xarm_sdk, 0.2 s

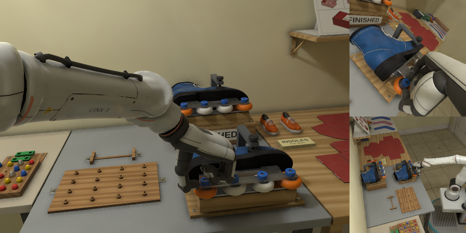R 474 -177 89, 1 0 -100, 58 -82 1, 13, tips 25 43 155, 25 94 157, 8 62 106, -14 57 94, -30 56 85. Base. Camera -110 -239 516, 90 20 -38, 19 -98 -5
arm.set_servo_cartesian([473.5, -176.9, 89.3, 179.6, -0.4, 35.1])
arm.set_gripper_position(83)
arm.move_thumb(24.6, 43.1, 154.7)
arm.move_index(24.7, 93.5, 156.5)
arm.move_middle(8.4, 62.0, 105.6)
arm.move_ring(-14.3, 57.1, 93.9)
arm.move_little(-30.5, 55.9, 84.7)
base.move(0.0, 0.0, 0.0)

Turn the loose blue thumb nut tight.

arm.set_servo_cartesian([484.5, -188.5, 88.8, 179.8, -0.4, 35.0])
arm.set_gripper_position(81)
arm.move_thumb(24.6, 42.5, 154.6)
arm.move_index(24.6, 89.8, 156.0)
arm.move_middle(8.4, 62.1, 105.7)
arm.move_little(-30.1, 56.0, 84.9)
base.move(-0.1, 0.0, 0.0)
